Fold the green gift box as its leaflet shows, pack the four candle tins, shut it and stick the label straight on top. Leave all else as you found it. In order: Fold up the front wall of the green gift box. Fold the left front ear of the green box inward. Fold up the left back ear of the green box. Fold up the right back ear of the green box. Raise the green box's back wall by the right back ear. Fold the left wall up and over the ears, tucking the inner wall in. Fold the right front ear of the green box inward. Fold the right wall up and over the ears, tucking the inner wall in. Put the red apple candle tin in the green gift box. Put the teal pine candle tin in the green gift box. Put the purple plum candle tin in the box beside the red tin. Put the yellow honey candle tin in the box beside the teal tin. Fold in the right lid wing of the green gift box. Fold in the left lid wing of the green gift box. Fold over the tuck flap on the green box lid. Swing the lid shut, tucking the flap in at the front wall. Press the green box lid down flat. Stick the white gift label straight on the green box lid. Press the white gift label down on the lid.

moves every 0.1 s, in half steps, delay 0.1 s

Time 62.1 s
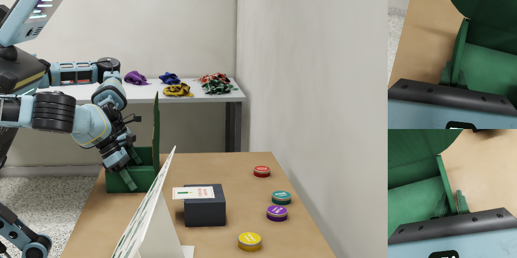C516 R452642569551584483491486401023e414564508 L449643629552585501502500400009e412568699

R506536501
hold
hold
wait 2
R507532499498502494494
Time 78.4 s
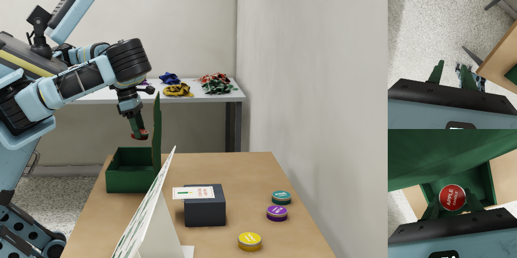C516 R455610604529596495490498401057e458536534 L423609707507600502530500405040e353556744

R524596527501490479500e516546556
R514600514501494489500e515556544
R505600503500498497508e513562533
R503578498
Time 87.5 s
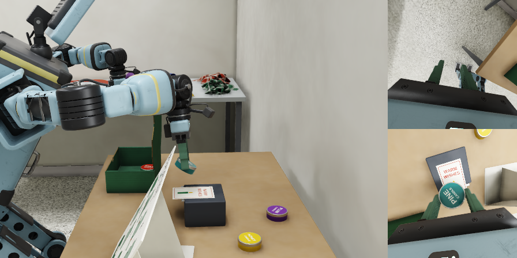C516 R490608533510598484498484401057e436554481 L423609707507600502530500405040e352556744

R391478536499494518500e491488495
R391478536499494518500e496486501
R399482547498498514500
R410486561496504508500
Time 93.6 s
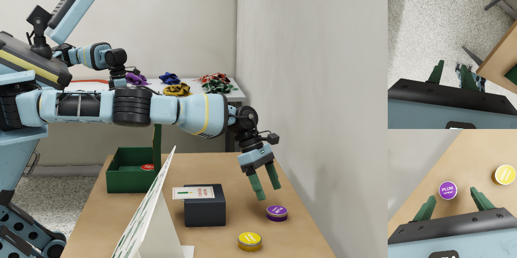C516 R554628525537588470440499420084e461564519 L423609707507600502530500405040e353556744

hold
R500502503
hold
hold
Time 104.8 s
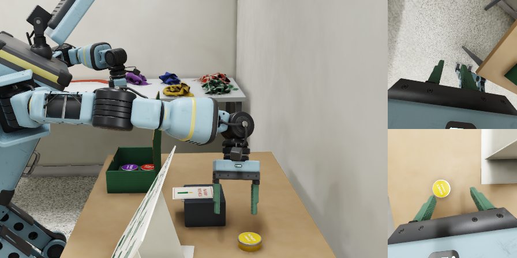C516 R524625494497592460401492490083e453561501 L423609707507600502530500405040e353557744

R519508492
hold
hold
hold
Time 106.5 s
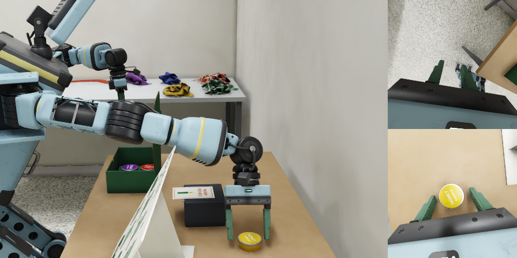C516 R532642489501589454400500498080e457572509 L423609707507600502530500405040e353557744

hold
R500498500500500500460
R500500500500500500460
R500500500500500500460
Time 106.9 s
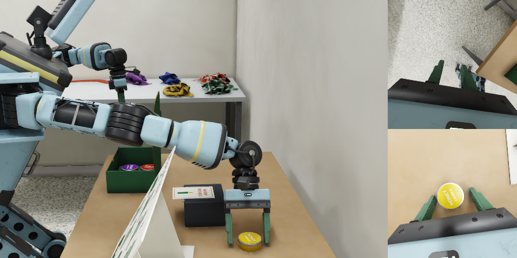C516 R532643489501589454400500498076e457572510 L423609707507600502530500405040e353557744

R500500500500500500460
R500500500500500500490
R500500500500500500490
R500500500500500500490
R500498500
R500492500
R500466500
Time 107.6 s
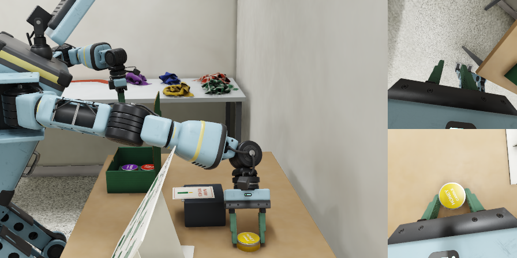C516 R532643489501589454400500498058e457572509 L423609707507600502530500405040e353557744

R500446500
R500458500
R500486500
hold
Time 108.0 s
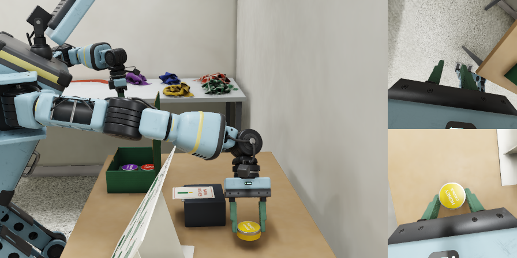C516 R532635489501589454400500498058e456568507 L423609707507600502530500405040e353557744

hold
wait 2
R499498498
R497498500
hold
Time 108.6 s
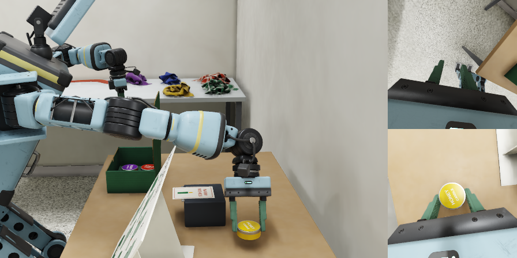C516 R532635489501589454400500498058e456568507 L423609707507600502530500405040e353557744

hold
hold
R485478522504488502500e485468471
R468454546509476505500e466446445
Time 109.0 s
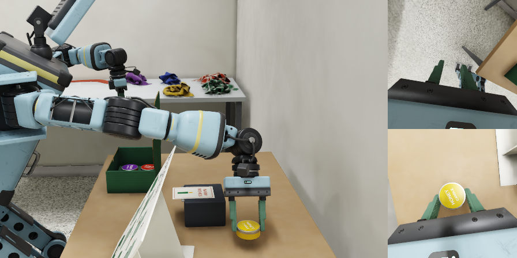C516 R532635489501589454400500498058e456568507 L423609707507600502530500405040e353557744

R455438559512472506500e460448437
R451436564513470507500e461460447
R451434567513468507500e464468455
R445438566513468507500e465476459
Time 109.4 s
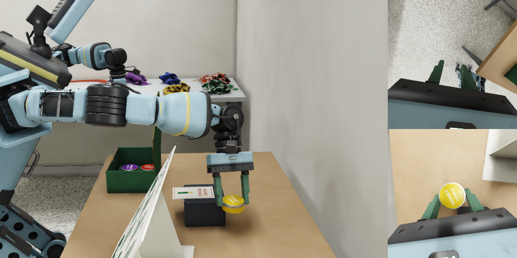C516 R522621502507593463403497475058e448557495 L423609707507600502530500405040e352556744

R440440566513468510500e468478466
R433448563514468512500e472484471
R429456562513468513500e470486472
R424462558511468514500
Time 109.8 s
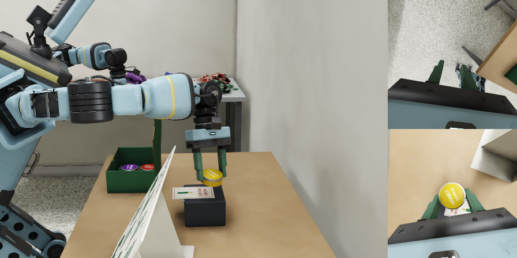C516 R508609516508596474413494452058e441553487 L423609707507600502530500405040e353556744

R418466557512468516500
R414472556511468517500
R409476552512468518500
R405482550511470520500
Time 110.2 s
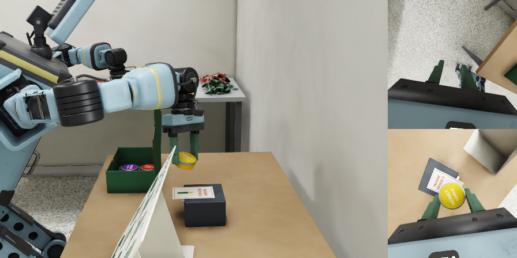C516 R490603528502599483428490432058e436552482 L423609707507600502530500405040e353557744

R403486549511470520500
R402488547511470520500e488496492
R402490550508470519500e495492497
R404490553509470518500e500488503
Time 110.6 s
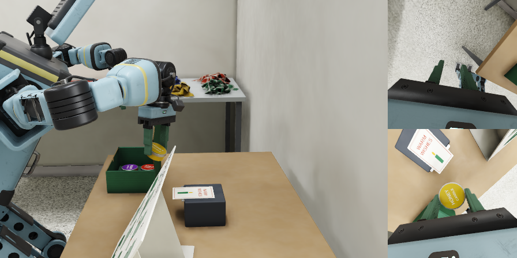C516 R469600538492599490446487417058e432552479 L423609707507600502530500405040e353557744

R412496562510468515500
R422500572509468511500
R439506584507470502500
R459514594506472495500
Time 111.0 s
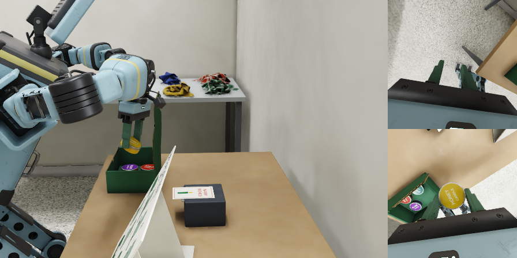C516 R451599552486599492469488406058e435549481 L423609706507600502530500405040e353556744

R478518601507474489500e555466576
R497522605506476485500e557468588
R505524606506476482500e553472596
R508526606507478479500e548480600
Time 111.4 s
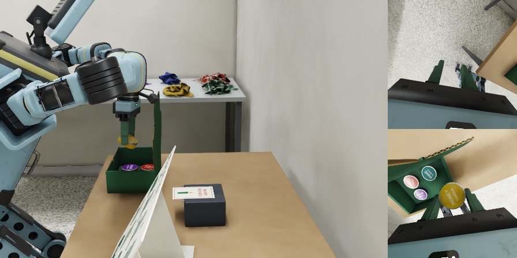C516 R447604573496600494486493401058e446542497 L423609707507600502530500405040e353556744

R511524607507480479500e542482604
R512524608507480479500
R511526607507478479500
R511524607507478479500
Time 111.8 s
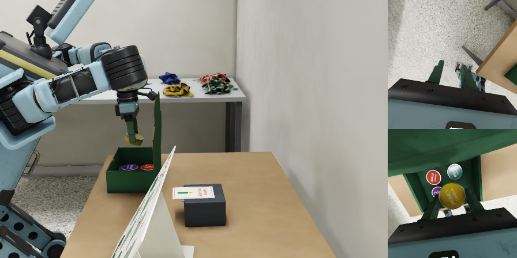C516 R449609596512599498502498400058e456538520 L423609707507600502530500405040e353556744

R508518581505484483500
R503508539
hold
hold
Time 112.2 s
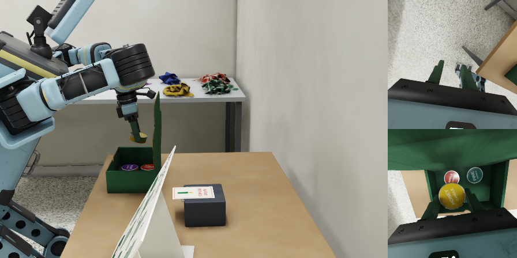C516 R450612609521598502511499401058e459539536 L423609707507600502530500405040e353556744

hold
B498501495
B492503481
B485505463
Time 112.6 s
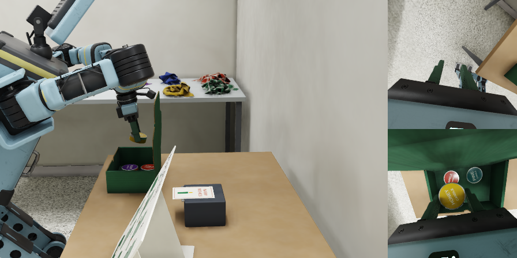C516 R450612608520598502510500400058e458539535 L424609706507600502529500404040e353556744

R497498500502500499500 B478507449
R497498500 B474509440
B474510437
B476510441
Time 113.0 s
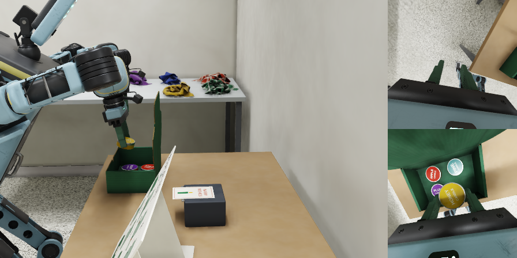C516 R440612592521598499494500400058e439539520 L430609692507600501513500401040e365556742

B480508452
B486505467
B493502484
hold
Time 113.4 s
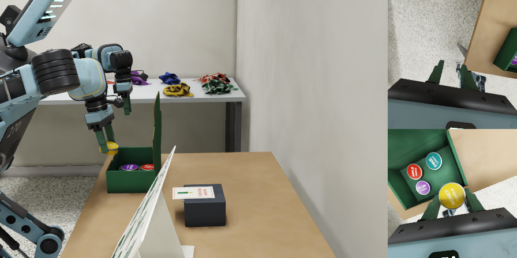C516 R430612580521598496481500402058e417539507 L433609681507600500501500400040e377556738

hold
hold
hold
hold
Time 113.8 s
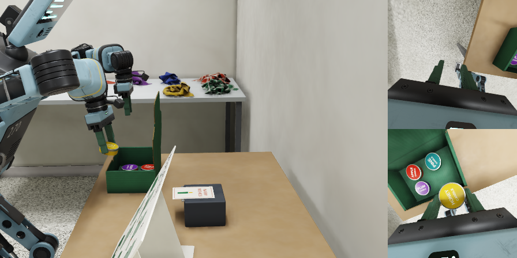C516 R431612580521598496481500402058e416539507 L433609681507600500501500400040e377556738

R528520516500488490500
R553544532498476481500
R556564535497474480500
R546576530498478481500e523538535
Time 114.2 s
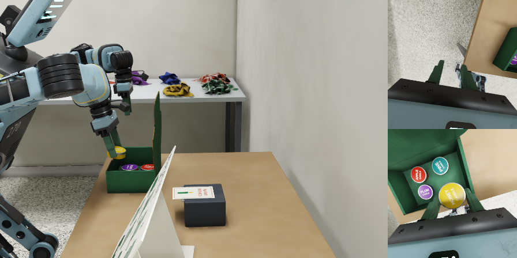C516 R438618584529596498492500400058e419542510 L433609681507600500501500400040e377556738

R526592517e522552531
R509600505501496494508e519558521
R501582502
R500554500500500500512
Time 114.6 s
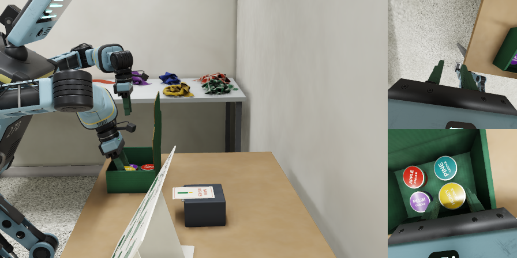C516 R442638587536593499499500400058e423552517 L433609681507600500500500400040e377556738

R498522501
R497508500
hold
hold
hold
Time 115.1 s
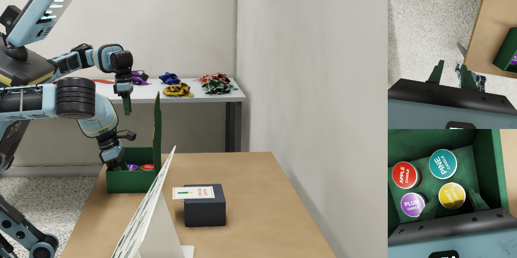C516 R442643587536593499499500400070e424557518 L433609681507600500500500400040e377556738

R500452500 L508508458500500500494
R500406500e485438481 L517514418500500497488
R502388499e479424481 L520514400
R503394495501500502491e477438475 L520514403500500497494
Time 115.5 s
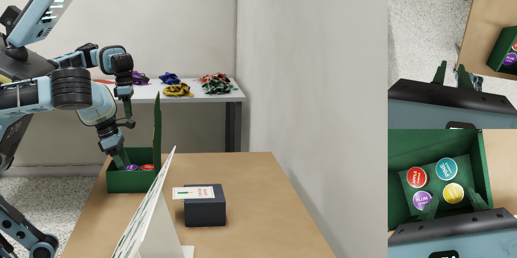C516 R442630587536593500499500400070e423551516 L436611669508600500500500400028e384555734

R509414475509498505500e470462442 L520516403
R519444449519496511485 L520518403500500497494
R527476428527494514500 L518516401500502497500
R529498418531492516487 L521514401499502496494e563492422
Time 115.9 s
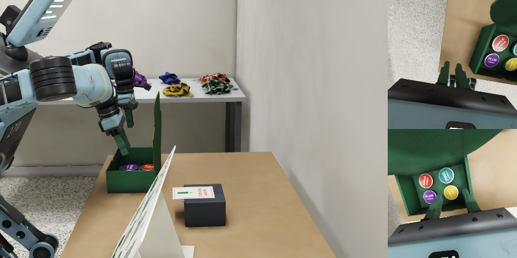C516 R445613580531595510501510400048e416543504 L440614648510600501500501400016e402552720

R530508415534492517500 L521516404e558494418
R531506417534492517487 L519516405499500496497e552498415
R531508414532492518500 L520516403e548506413
R534506417532494518487 L522518406499500498495e541508414
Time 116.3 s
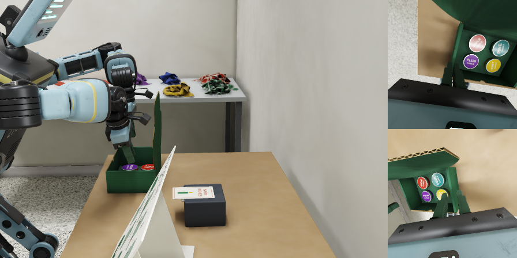C516 R452615561517592535504535406023e403553479 L444618626512599500500500400005e415551702

R553504438531494519500 L528530416
R570506462527494522490 L533546433500500503500
R585502494522496521500 L541560462499500506500
R588502512516500520500e565520566 L545570490499500508500
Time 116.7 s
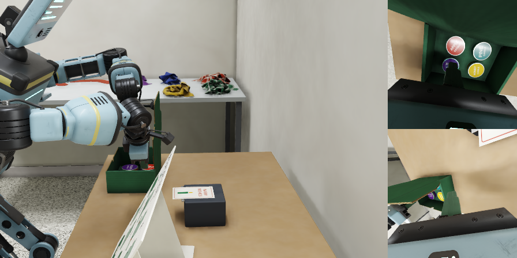C516 R465615549501584555500555416000e399563474 L451626609511599500500500400000e423556684

R564500516511500514500e549510555 L537564501499502508500
R526500507 L523552500499502506500
L509540498500500503500
R499500498 L503532500
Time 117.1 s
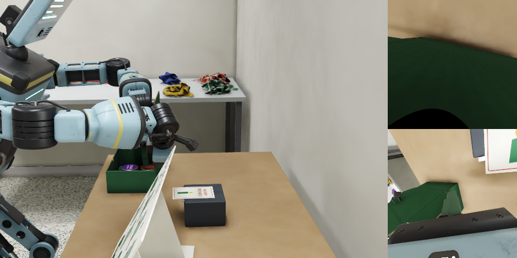C516 R475615552494579561496561421000e409566485 L457639609505600500499500400000e425565678

L501522502
hold
hold
hold
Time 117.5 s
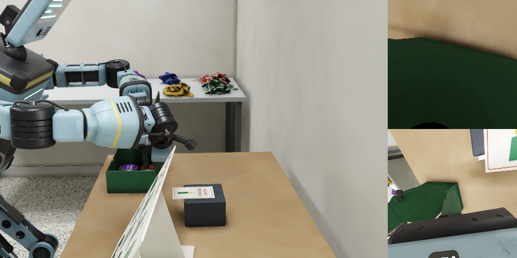C516 R475615552495579560496560420000e409565484 L457640609505600500499500400000e425567678

hold
hold
hold
R506502501
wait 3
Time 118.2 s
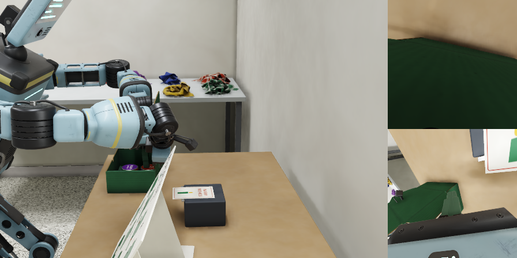C516 R475615552495580560496560420000e409566485 L457640609505600500499500400000e425567678

R495508539515500503500
R486512575528502503500
R468508553522500495500
R454498513509500485500e461498454
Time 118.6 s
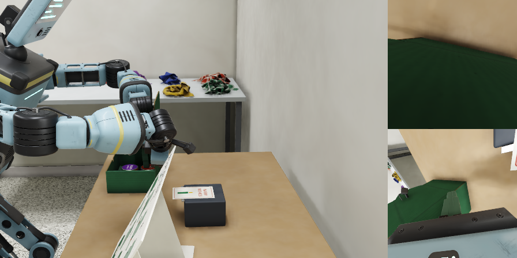C516 R473617562494572570495569428000e409570485 L457640609505600500499500400000e425567678

R444494504501500479500
R444494519500500477500
R455494536501500479500
R469492548501498479500
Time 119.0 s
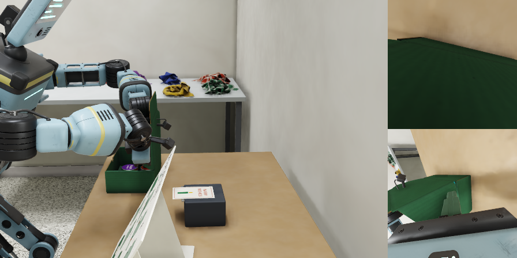C516 R463616564504571571504570429000e401569476 L457640609505600500499500400000e425567678

R485492555502498480500
R500494558504498482500e518492516
R516496559505498483500e527494527
R529498553506496485500e530502532
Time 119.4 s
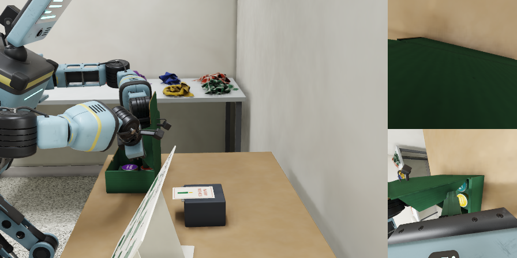C516 R459615575516568572516570430000e401567476 L457640609505600500499500400000e425567678

R542502540506498488500
R545510528504498492500
R544506516503500495500
R533506509
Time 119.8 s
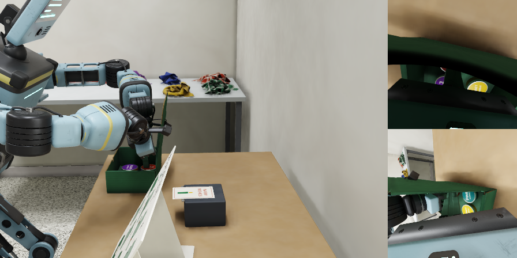C516 R467615583520564574523571433000e407569482 L458640609505600500499500400000e425566678

R521506507
hold
hold
hold
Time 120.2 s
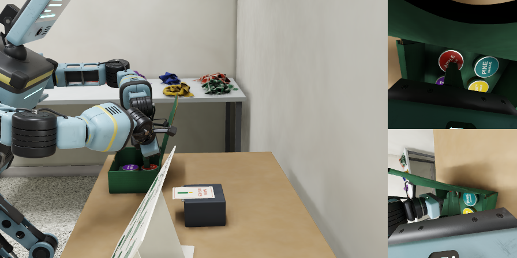C516 R469615584520563575523571434000e409570485 L458640609506600500500500400000e425566678

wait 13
R501500494
R475490471495502504500
R448482441492504509500
R444486417485504510500e444464442
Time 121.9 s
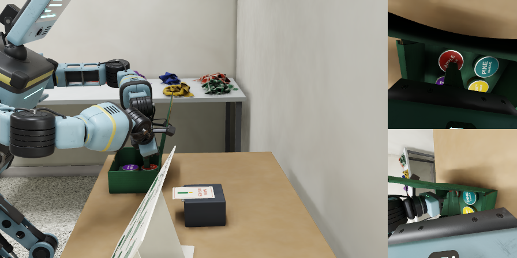C516 R467614582519564574522571433000e407569482 L458640609506600500500500400000e425566678

R452500410475506507500
R450506427470508504500
R442508449466510499500
R437506463465510497500
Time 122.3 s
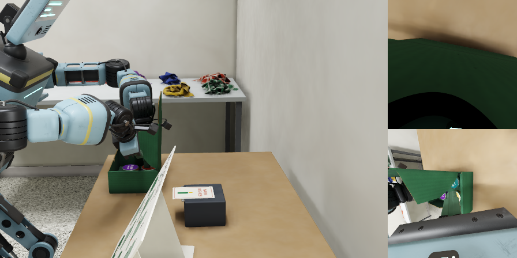C516 R455613566520576562516560421000e396562472 L458640609506600500500500400000e425566678

R439506472468508498500
R462506481480504498500
hold
R502502499498500501500
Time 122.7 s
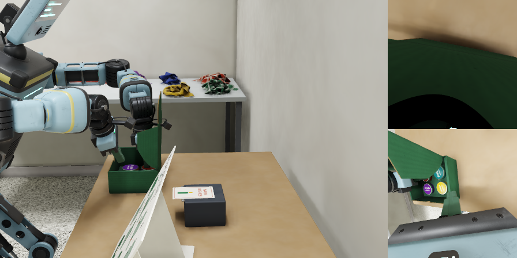C516 R443614559525587543512541410000e391557469 L458640609506600500500500400000e425566678

hold
R501502504498500501500 L495512504
R494506525487502506500 L485476504500498497500
R488510546472504510500 L475432507501494494500
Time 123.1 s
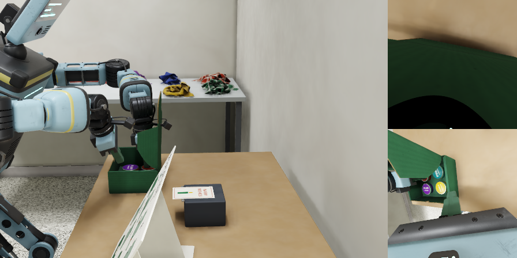C516 R443614559525587542512541409000e392557469 L458640609506600500500500400000e425566678

R485512558466506512500 L466404512497496490500e487440541
R487512561466506512500 L457412524491500489510e481446553
R508514571467506511500 L477442551481502495507e467474593
R529514582472504510500 L503470582469502499504
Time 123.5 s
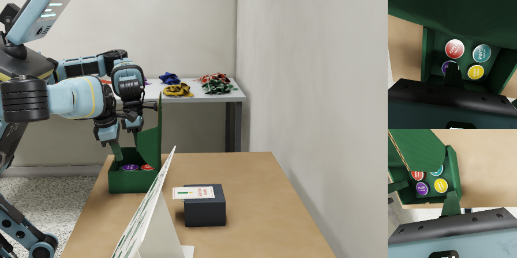C516 R440617571519596520506519402000e408550486 L451623611512599497502497400006e422556686

R546522584478504507500 L517486599463504504500
R553536573483502508500 L520492599461504505503
R555560543490500510500e532534582 L522490595463504504500
R552578515496500511500 L527490591463504504500e426534584
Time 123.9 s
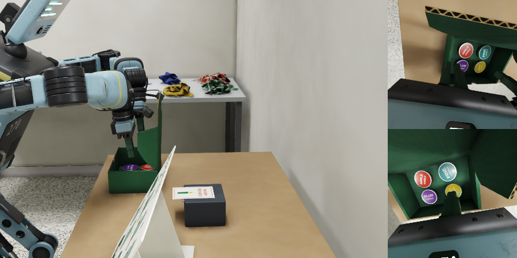C516 R449622588512599502502502400000e422549513 L453619631511595472500472404010e409561713

R541574500499500508500 L546490571465504510497e456526545
R527560499501500504500 L569490548468502515487e498524501
R513544497501500502500 L584496515475502517500e539522462
R503534498 L589500490481500518500e560520434
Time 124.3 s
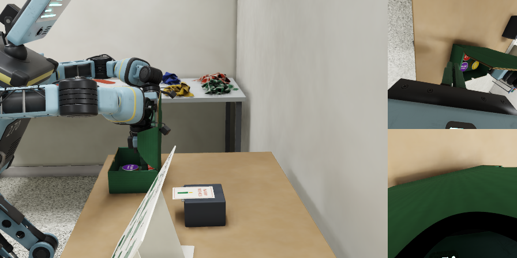C516 R458637590506600500502500400000e425559522 L463616647503585447501447415000e400567724

R500518500 L563500483490500513500
R500520500 L527502492497500505500
hold
hold
